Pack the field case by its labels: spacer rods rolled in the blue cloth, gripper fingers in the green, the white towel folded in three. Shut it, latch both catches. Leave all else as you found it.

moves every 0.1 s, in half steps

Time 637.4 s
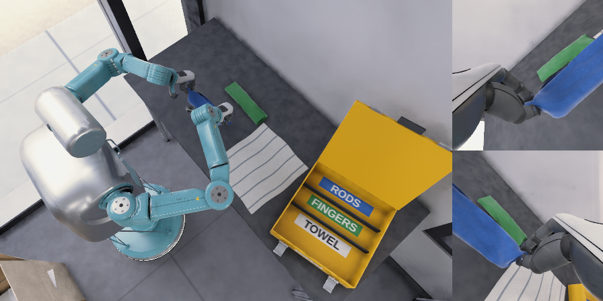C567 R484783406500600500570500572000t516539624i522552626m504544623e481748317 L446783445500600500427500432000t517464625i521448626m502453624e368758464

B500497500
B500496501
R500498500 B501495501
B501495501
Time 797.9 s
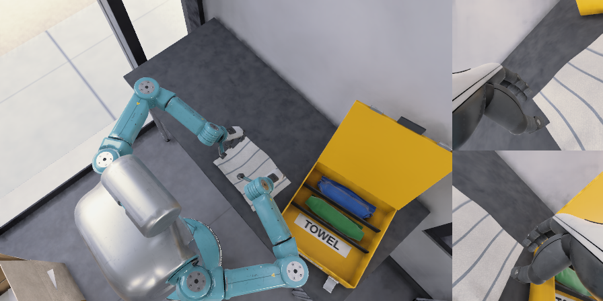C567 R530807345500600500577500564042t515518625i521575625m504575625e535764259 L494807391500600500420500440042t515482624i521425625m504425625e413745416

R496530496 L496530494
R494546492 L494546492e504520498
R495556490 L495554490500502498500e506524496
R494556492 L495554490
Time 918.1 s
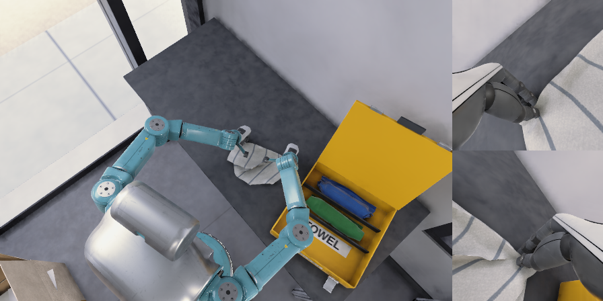C567 R553828380500600500548500588000t515539625i521551626m507553626e543766286 L505830403501600500448500414001t514465625i522449626m504449626e420762385

Lt503474490i497517493m501509495
Lt505467485i497523489m501512494
Li496522489
Li494519490
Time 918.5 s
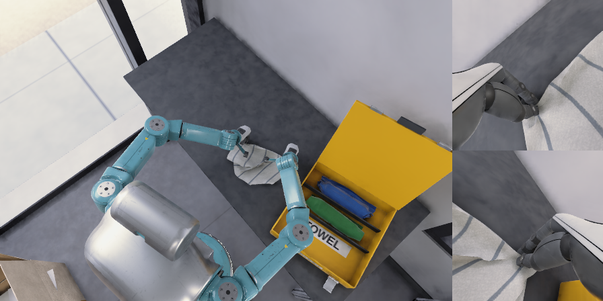C567 R553828380500600500548500588000t515539625i521551626m507553626e543766286 L504830403501600500448500414000t514461625i523451625m503451625e420762385

Li496520490
hold
L498506500
Li497521489
hold
hold
Lt505469485
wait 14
R498494498 L498496502500502502500
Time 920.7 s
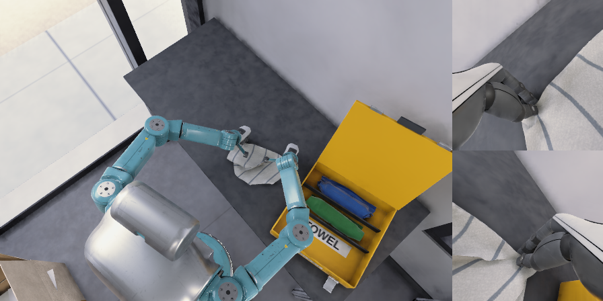C567 R553828380500600500548500588000t515539625i521551626m507552626e543766286 L504830403501600500448500414000t514461624i521450625m503451625e420762385

R496484496500502500500 L498486502500504502500
R494472492500504500500 L500470502500504500500
R493466490 L500460500500506500500
R493466490500504502500 L502458502500506502500
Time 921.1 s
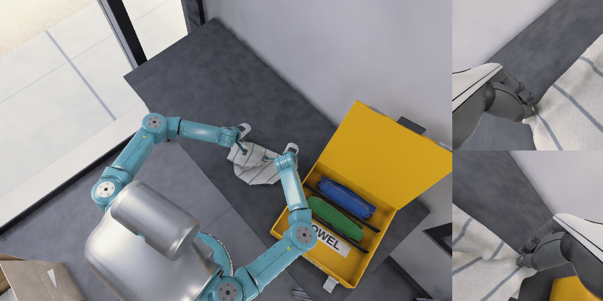C567 R552822378500600500550500587000t515539625i521551626m507552626e545764284 L504824403500600500446500416000t513461624i521451625m503451625e419760386

R492470492 L502464502500504502500
R494478494498502500500 L500472502500504500500
R496486494 L500480500
hold
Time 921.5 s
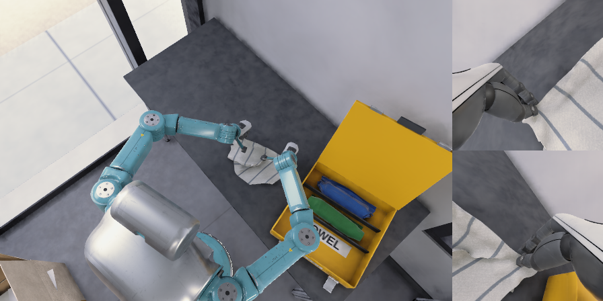C567 R550817376500600500551500586000t515539625i521551626m507552626e547762283 L504818403500600500443500418000t513461624i521451625m503451625e418756387

R500498500
hold
hold
hold
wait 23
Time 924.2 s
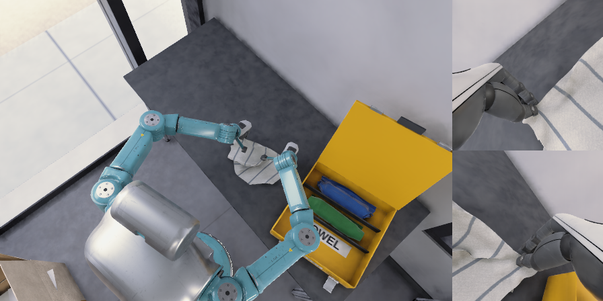C567 R550817376500600500551500586000t515539625i521551626m506552626e547762283 L504818403500600500443500418000t513461624i521451625m503451625e418756387

hold
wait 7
R494488492502502500500e508490492 L496486496502502500500
R489472485504502498500e517484483 L490472491504502498500
R483456477506504496500 L485456487506502496500e479474511
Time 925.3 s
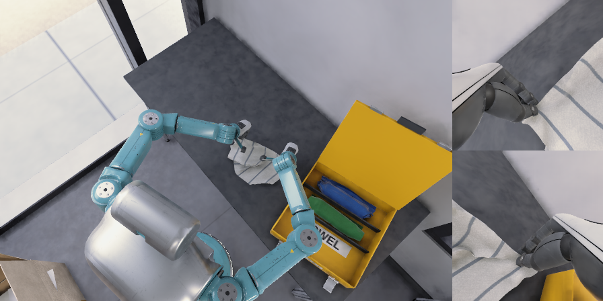C567 R549814375501600501552499585000t515539625i521551626m506552626e549760281 L504815402501600501442501418000t513461624i521451625m503451625e416755388

R480448471506504496500 L481446483506502496500
R476440469506504496500 L481440481506504496500
R476442467506504496500 L479442481506504496500
R476442469506504496500 L479440481506504494500
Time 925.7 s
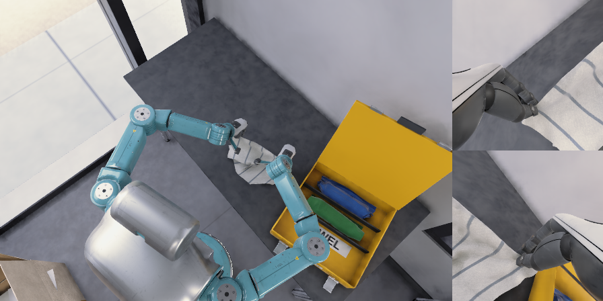C567 R544802368504600506555492583000t515539625i521551626m506552626e553756275 L499803399504600506440508420000t513461624i521451625m503451625e410749390

R478442469508504494500 L479440481506504494500
R478440469508504494500 L481438481508504494500e478466507
R480440471508504494500 L481440481510504495500
R483438475510504493500e509470486 L483438483510502493500
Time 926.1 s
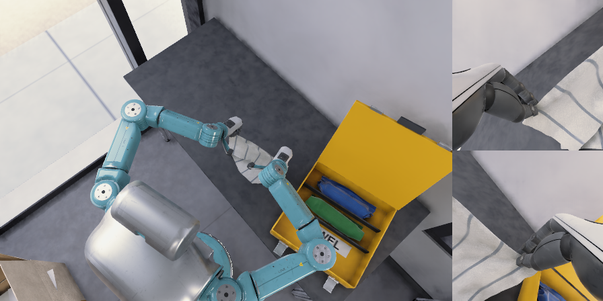C567 R540789362508599513557484581000t515539625i521551626m506552626e556752271 L495789395509599513438516423000t513461624i521451625m503451625e405743392

R485436479513502491500 L485434483513500491500
R485434481515500489500 L487434483515500489500
R487434481515500489500 L487436483515500489500
R489434483515500489500 L487434483517500489500
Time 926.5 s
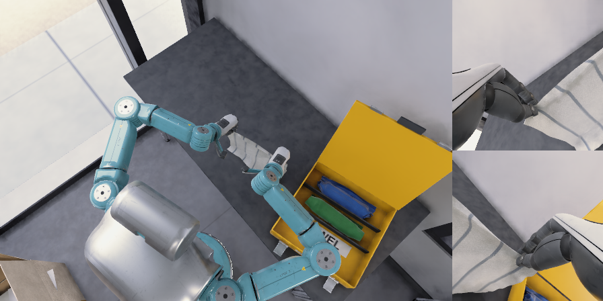C567 R537775358516596524555471578000t515539626i521551626m506552626e557747268 L493775391518596523440529425000t513461624i521451625m503451625e402738392

R489434483517500489500 L487434483517500489500e492468498
R489434481517500487500 L489434483517500487500
R489436483517500487500e502472492 L489436483515500487500
R489442485515500489500e502472492 L489440485515500489500
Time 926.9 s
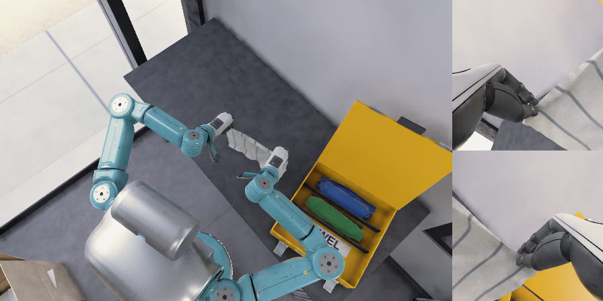C567 R535762355524591534553458574000t515539626i521551626m506552626e558742266 L491762388526591533443542429000t513461625i521451625m503451625e400732392

R491450487513500491500 L489448489513500491500
R493460490510500495500 L493462490510500493500
R494474494506500496500 L496474494
R498488496 L498488496504500498500
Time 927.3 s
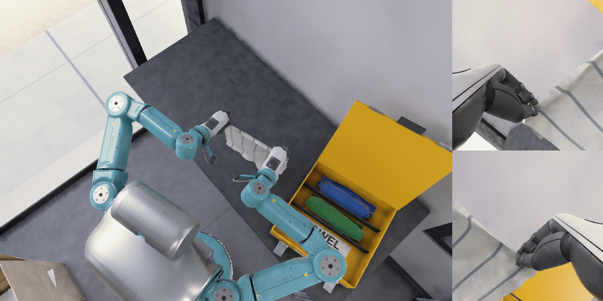C567 R533752353529586542550449570000t515539626i521551626m506552626e558738265 L489752386532586540446551433000t513461625i521451625m503451625e399728391

R500496500 L498496500
L500500500500500500500
hold
hold
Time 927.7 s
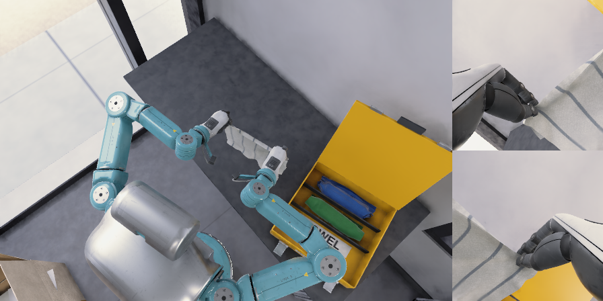C567 R533751353530586542550448570000t515539626i521551626m506552626e558738265 L489751386532585541447552434000t513461625i521451625m503451625e399728391

hold
hold
hold
hold
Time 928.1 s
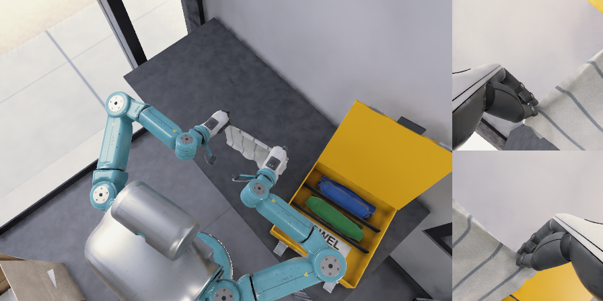C567 R533751353529586542550448570000t515539626i521551626m506552626e558738265 L489751386532585541446552434000t513461625i521451625m503451625e399728391

hold
hold
hold
hold
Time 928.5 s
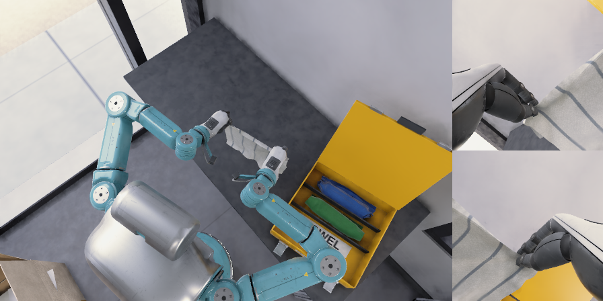C567 R533751353529586542550448570000t515539626i521551626m506552626e558738265 L489751386532585541446552434000t513461625i521451625m503451625e399728391

hold
hold
hold
hold
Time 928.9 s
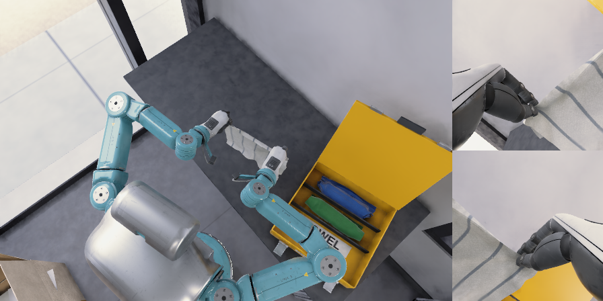C567 R533751353529586542550448570000t515539626i521551626m506552626e558738265 L489751386532585541446552434000t513461625i521451625m503451625e399728391

hold
hold
hold
hold
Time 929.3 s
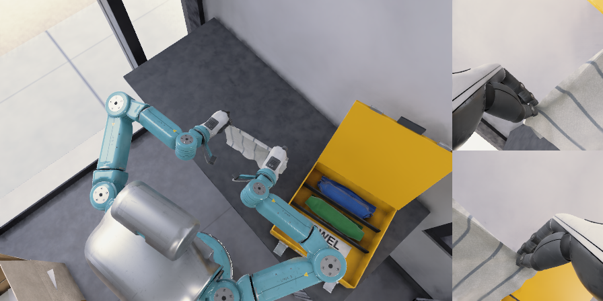C567 R533751353529586542550448570000t515539626i521551626m506552625e558738265 L489751386532585541446552434000t513461625i521451625m503451625e399728391

hold
hold
hold
hold
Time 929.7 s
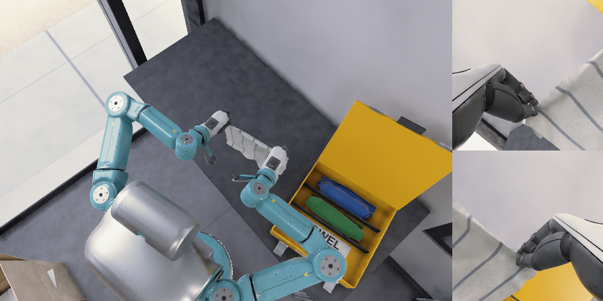C567 R533751353529586542550448570000t515539626i521551626m506552625e558738265 L489751386532585541446552434000t513461625i521451625m503451625e399728391

hold
hold
hold
hold
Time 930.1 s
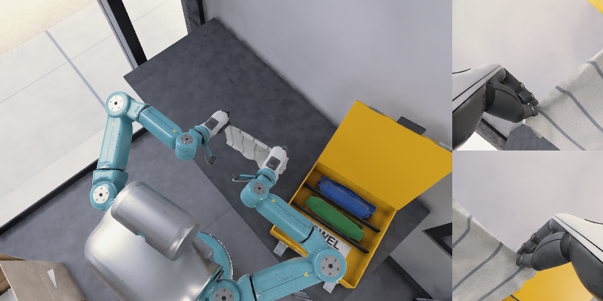C567 R533751353529586542550448570000t515539626i521551626m506552625e558738265 L489751386532585541446552434000t513461625i521451625m503451625e399728391

hold
hold
hold
hold
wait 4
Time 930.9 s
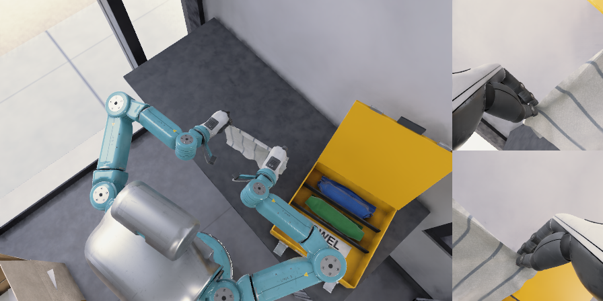C567 R533751353529586542550448570000t515539626i521551626m506552625e558738265 L489751386532585541446552434000t513461625i521451625m503451625e399728391

hold
hold
hold
R514496503498502502500 L514496507496500502500
R529492510494502504500 L529492512492502506500
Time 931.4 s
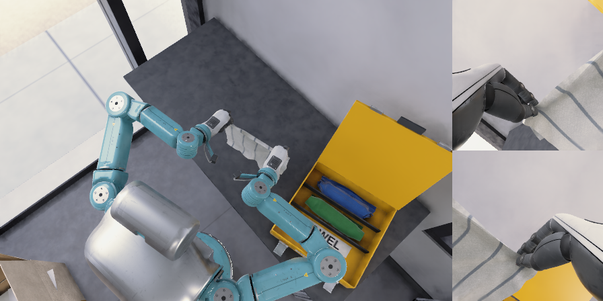C567 R534750353529586541551450570000t515539626i521551626m506552625e558738265 L491750387531587539446550432000t513461625i521451625m503451625e400728391

R547486515488502507500 L549488517487502509500
R557484517483502511500 L561484522485502513500e545480489
R563482520483502513500 L567482524483502513500e555478483
R563482520483502513500 L567482522483504513500e557482481
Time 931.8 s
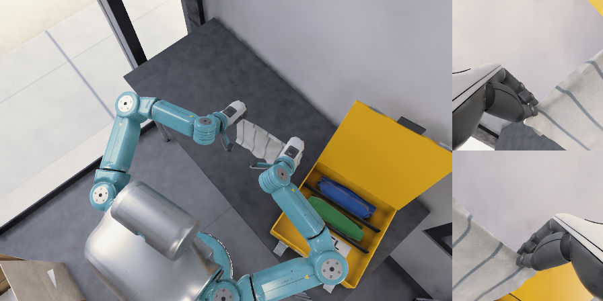C567 R547747357522593530555463575000t515539626i521551626m506552625e558735264 L503747391523593528441537428000t513461624i521451625m503451625e409725389

R557484519485502511500 L561484522483504511500
R549486517487502509500 L553486519487502509500
R537488512490500505500 L541490514492502508500
R526492508494500504500 L527494510494502506500
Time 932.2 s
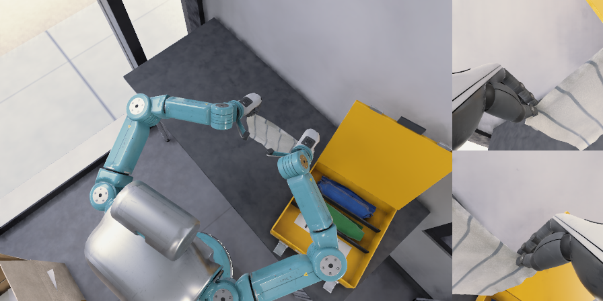C567 R556745360516597521558474577000t515539626i521551626m506552625e557732266 L514745394516597519437525427000t513461624i521452625m503451625e420723385

R512496505 L514494505
hold
R500500500
hold
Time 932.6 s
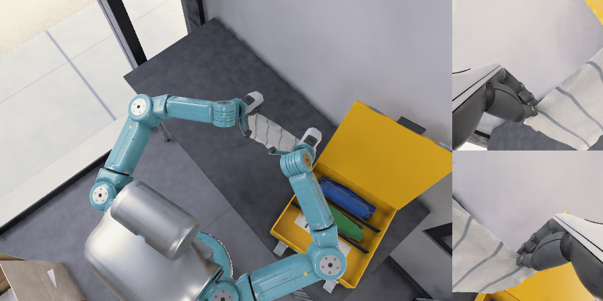C567 R557744360516597521558474577000t515539626i521551626m506552625e557732267 L515744394516597519437525427000t513461624i521452625m503451625e422722384

hold
hold
B499498500
B498491500
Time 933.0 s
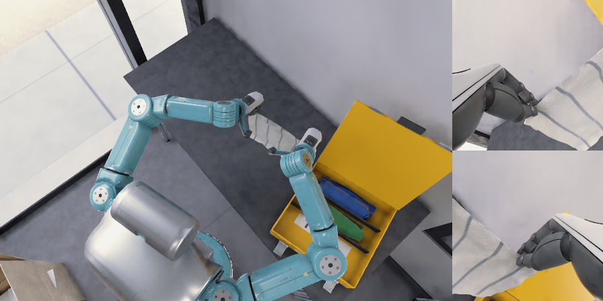C567 R557744360516597521558474577000t515539626i521551626m506552625e557732266 L515745394516597519437525427000t513461624i521452625m503451625e422722383

B496481501
B494471502
B492462502
B491455502
